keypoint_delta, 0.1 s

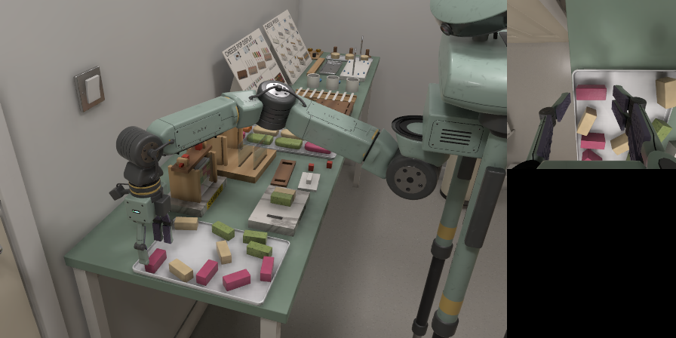R -221 637 785, 0 100 0, 34 0 94, 70. Base. Camera 694, 0 49 87, 100 0 0

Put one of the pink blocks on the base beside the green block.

R500503500 B500500500
